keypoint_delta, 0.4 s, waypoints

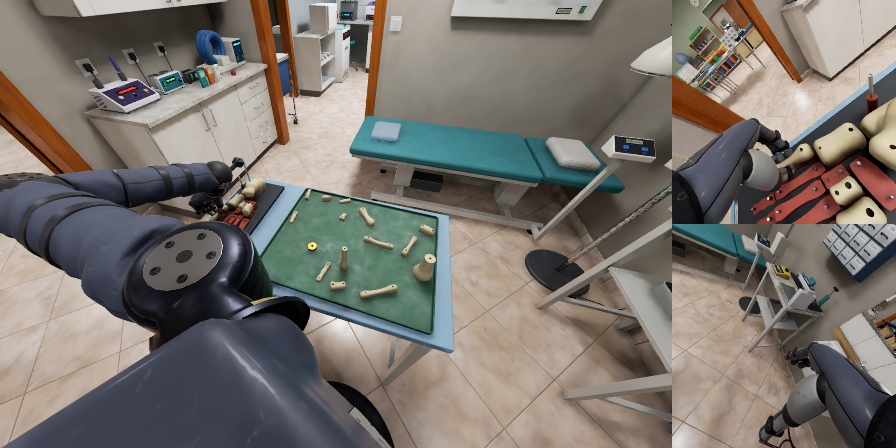R 570 306 -248, 0 100 0, 87 0 49, 96, tips 15 -12 123, 21 106 124, 4 106 125, -13 107 122, -28 104 102. L -407 541 545, -1 100 1, 94 2 -35, 9, tips 15 -36 124, 23 -60 126, 6 -59 125, -10 -40 60, -21 -39 56. Base. Head 51 48. Camera 591, 0 74 67, 100 0 0

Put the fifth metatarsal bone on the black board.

R500500500501500497498500501t500500500 L499507499494501505510501499t501492498i500504499m500503499r500500499l501500500 B500500501 E495500
